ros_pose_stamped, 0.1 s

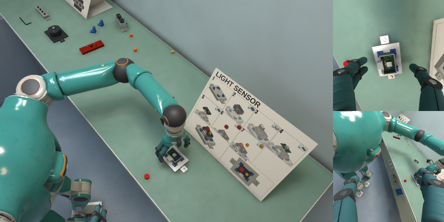R 299 -229 258, -15 85 -51, 85 37 37, 126, tips 0 -75 146, 12 74 147, -12 74 147. L 568 69 61, 1 -2 -100, 91 42 0, 95, tips 0 57 148, 12 -55 149, -12 -55 149. Base. Camera 517 -367 956, 3 57 -82, 100 -5 0
right_pose: {position: {x: 0.2995, y: -0.2287, z: 0.2579}, orientation: {x: -0.398, y: -0.772, z: -0.396, w: 0.300}}
right_gripper: {position: 0.1261}
right_thumb: {thumb_x: 0.0000, thumb_y: -0.0749, thumb_z: 0.1456}
right_index: {index_x: 0.0115, index_y: 0.0736, index_z: 0.1467}
right_middle: {middle_x: -0.0115, middle_y: 0.0736, middle_z: 0.1467}
left_pose: {position: {x: 0.5684, y: 0.0688, z: 0.0611}, orientation: {x: 0.536, y: 0.844, z: -0.006, w: 0.007}}
left_gripper: {position: 0.0948}
left_thumb: {thumb_x: 0.0000, thumb_y: 0.0567, thumb_z: 0.1483}
left_index: {index_x: 0.0115, index_y: -0.0552, index_z: 0.1488}
left_middle: {middle_x: -0.0115, middle_y: -0.0552, middle_z: 0.1487}
base: {forward: 0.0000, left: 0.0000, turn_left: 0.000}

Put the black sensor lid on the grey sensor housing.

left_gripper: {position: 0.1261}
left_thumb: {thumb_x: 0.0000, thumb_y: 0.0743, thumb_z: 0.1458}
left_index: {index_x: 0.0115, index_y: -0.0718, index_z: 0.1475}
left_middle: {middle_x: -0.0115, middle_y: -0.0720, middle_z: 0.1474}
base: {forward: -0.0001, left: 0.0000, turn_left: 0.000}
